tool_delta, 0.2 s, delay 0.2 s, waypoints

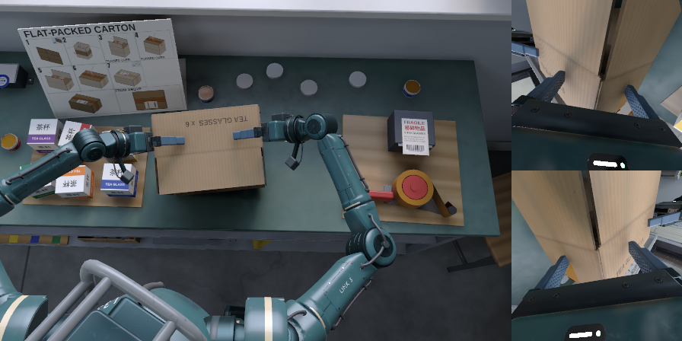R -8 1053 433, -78 61 14, -63 -72 -29, 110. L -234 1058 413, 72 64 27, -69 71 16, 110. Base. Camera 1265, 0 95 30, 100 0 0

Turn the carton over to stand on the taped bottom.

R484476534498516526500 L476530528503524481500 B500500500
